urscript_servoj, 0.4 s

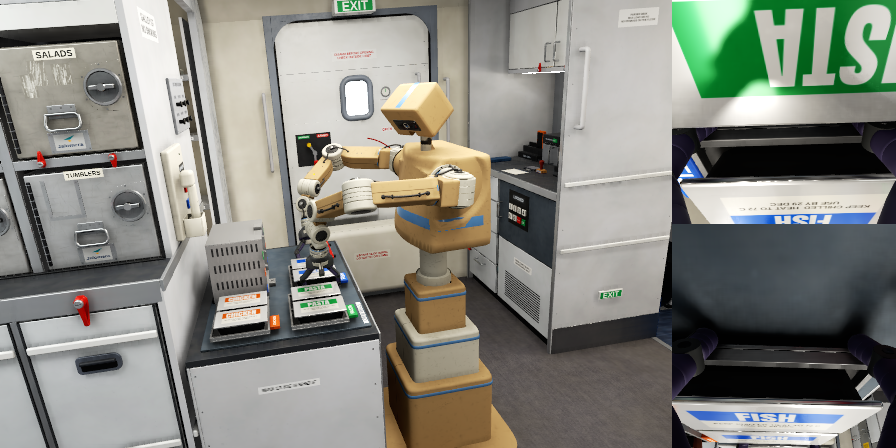R joints 98 37 -123 92 -37 20 -29, 427 -187 29, 0 46 -89, -100 1 0, 90, tips 0 -54 146, 0 53 147. L joints 97 8 -115 80 -52 13 -14, 429 55 29, 0 -26 -97, 100 0 0, 90, tips 0 54 146, 0 -53 147. Torso joints 517. Base. Camera 560 1518 713, -13 -95 -30, -98 16 -8
servoj([1.7163, 0.6438, -2.1474, 1.6085, -0.6518, 0.3415, -0.5144]) # right
rq_move(73) # right
set_thumb([0.000, -0.054, 0.146]) # right
set_index([0.000, 0.053, 0.147]) # right
servoj([1.6890, 0.1313, -2.0098, 1.3968, -0.9072, 0.2348, -0.2437]) # left
rq_move(73) # left
set_thumb([0.000, 0.054, 0.146]) # left
set_index([0.000, -0.053, 0.147]) # left
set_torso([0.517])
set_base([0.000, 0.000, 0.0000])

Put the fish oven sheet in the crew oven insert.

servoj([1.7110, 0.6260, -2.1388, 1.6070, -0.6497, 0.3337, -0.4992]) # right
set_thumb([0.000, -0.053, 0.147]) # right
servoj([1.6849, 0.1076, -2.0059, 1.3763, -0.9065, 0.2366, -0.2381]) # left
rq_move(74) # left
set_thumb([0.000, 0.053, 0.147]) # left
set_index([0.000, -0.052, 0.146]) # left
set_base([0.000, 0.000, -0.0002])
